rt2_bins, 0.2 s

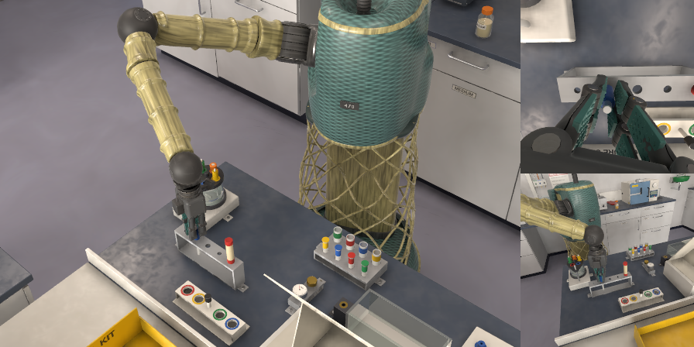R 744 -312 121, 0 0 -100, 66 75 0, 13. Base. Camera 1975 354 1556, -70 -26 -67, -31 95 -5

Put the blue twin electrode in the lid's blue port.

0 128 128 128 128 128 128 255 128 128 128
